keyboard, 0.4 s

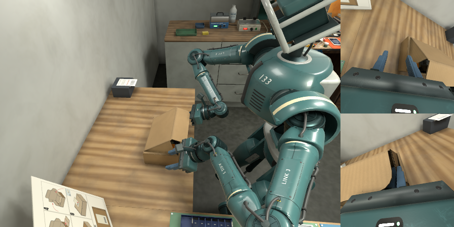R 9 703 800, -93 32 17, 20 9 97, 2. L -24 673 523, -69 65 30, 17 -26 95, 50. Base. Camera 798, -3 65 76, 100 4 0

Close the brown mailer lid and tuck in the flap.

R> x2 L> a49 r13 w5 i5 e7 l17
